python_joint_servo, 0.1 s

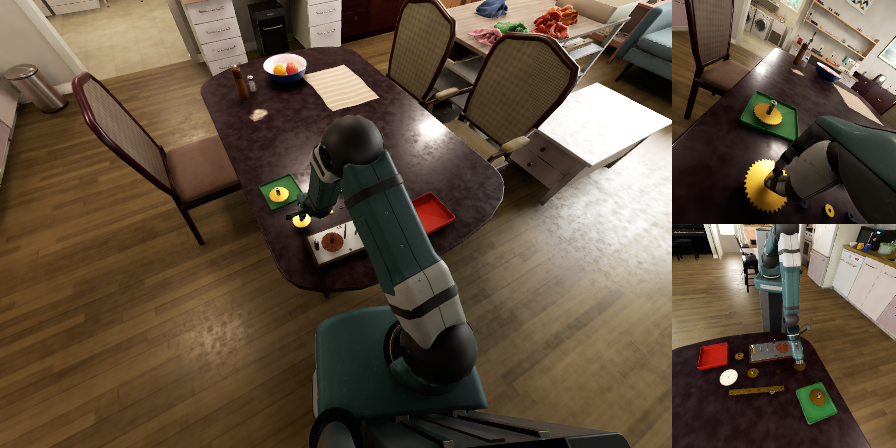R joints -24 52 109 -21 20, 573 256 65, -1 22 -98, 99 14 2, 3, tips 16 33 124, 16 58 126, 7 45 63. Torso joints 675. Base. Camera 10 168 863, 54 -4 -84, -8 -100 0
arm.servo_j([-0.418, 0.915, 1.897, -0.370, 0.350])
arm.gripper.move(0.003)
arm.move_thumb(0.016, 0.033, 0.124)
arm.move_index(0.016, 0.058, 0.126)
arm.move_middle(0.007, 0.045, 0.063)
torso.move(0.675)
base.move(0.000, 0.000, 0.000)

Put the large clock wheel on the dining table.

arm.servo_j([-0.417, 0.928, 1.887, -0.373, 0.349])
arm.gripper.move(0.000)
arm.move_thumb(0.018, 0.049, 0.119)
arm.move_index(0.018, 0.042, 0.120)
